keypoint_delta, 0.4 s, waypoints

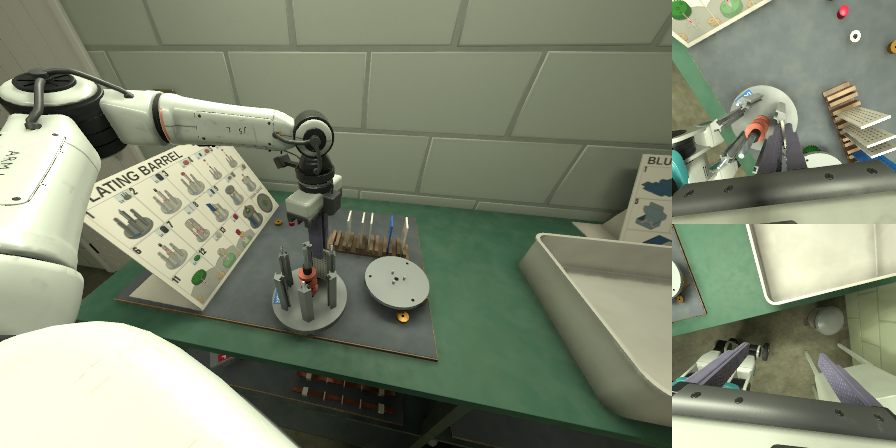R 462 200 -7, 0 100 0, 85 0 -53, 128. L -37 365 368, 0 100 -1, 47 1 88, 7. Head 32 38. Camera 489, 0 62 79, 100 0 0

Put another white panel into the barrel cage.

R500500500500500501500500500 L500497500503500505497500495
